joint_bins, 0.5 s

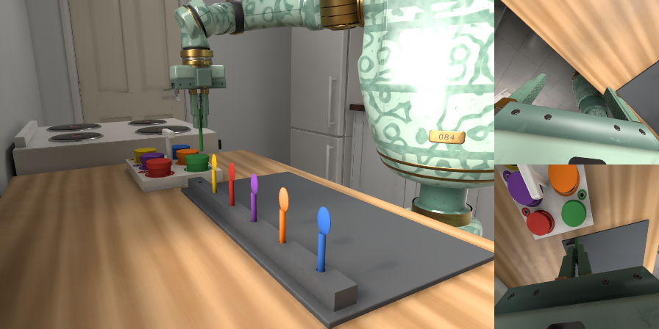R joints 82 99 -87 122 115 -94 -6, 309 -470 144, 1 1 -100, -84 54 -1, 7. L joints 77 52 -66 104 126 -126 93, 469 278 188, 0 0 -100, 0 -100 0, 110. Torso joints 370. Base. Camera 906 28 234, -82 -52 -24, -53 85 -2

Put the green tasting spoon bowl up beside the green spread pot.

150 179 102 133 126 132 85 10 126 127 128 127 126 129 127 255 130 128 128 128
